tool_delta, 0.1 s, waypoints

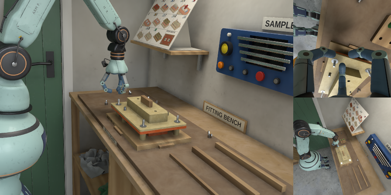R -113 351 1218, 0 100 -1, 96 0 27, 34, tips 0 -25 132, 21 13 132, -21 13 132. Base. Camera 475, 2 29 96, 100 -6 0

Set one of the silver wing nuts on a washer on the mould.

R614484519500501511499t500500500i500500500m500500500 B500500500
